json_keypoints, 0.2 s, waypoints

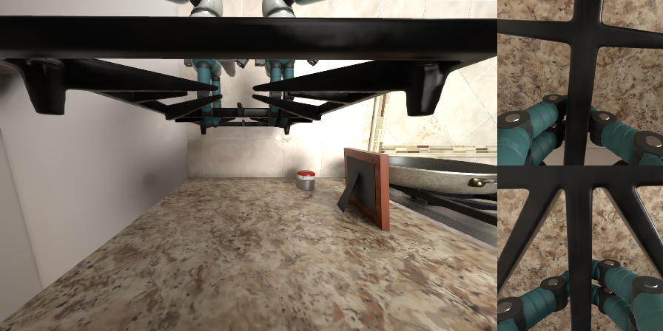R 558 -59 219, 0 -1 -100, -100 -4 0, 0, tips 0 -8 144, 12 5 145, -12 4 145. L 555 81 217, 0 0 -100, -100 -4 0, 0, tips 0 5 144, 12 -3 145, -12 -3 145. Base. Head 0 10. Camera 204 0 187, 98 0 -18, 0 -100 0
{"right": {"points": [557.5, -58.2, 339.1, 568.0, -58.7, 219.1, 548.0, -59.5, 219.0], "thumb": [0.0, -7.7, 144.1], "index": [11.5, 4.7, 145.2], "middle": [-11.5, 3.8, 145.0]}, "left": {"points": [554.9, 80.4, 336.8, 544.5, 80.3, 216.8, 564.5, 81.1, 216.8], "thumb": [0.0, 5.0, 143.6], "index": [11.5, -2.6, 144.7], "middle": [-11.5, -3.5, 144.6]}, "base": [0.0, 0.0, 0.000], "head": [-0.001, 0.181]}

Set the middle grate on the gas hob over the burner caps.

{"right": {"points": [554.0, -58.0, 346.3, 564.7, -58.4, 226.4, 544.7, -59.2, 226.3], "thumb": [0.0, 10.2, 133.6], "index": [11.5, -8.7, 138.4], "middle": [-11.5, -8.8, 138.3]}, "left": {"points": [551.3, 79.0, 343.9, 541.6, 79.0, 223.9, 561.5, 79.8, 223.9], "thumb": [0.0, -12.4, 133.1], "index": [11.5, 8.9, 138.6], "middle": [-11.5, 7.9, 138.5]}, "base": [0.9, -18.2, 0.000]}
